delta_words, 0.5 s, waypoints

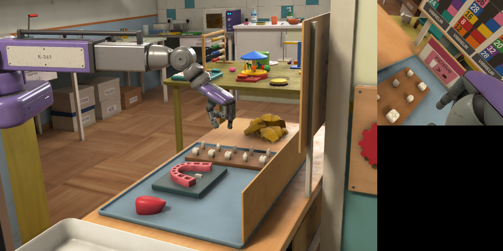R 84 390 1249, -1 100 0, 95 1 -30, 10, tips 15 27 122, 15 68 123, 6 37 87, -9 32 78, -18 33 70. Base. Camera 539, -1 30 95, 100 5 0

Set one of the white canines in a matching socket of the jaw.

R right 65 down 70 away 20 tipaway 0 close 1t500500500i500499500m500500500r500500499l501500500 B500500500
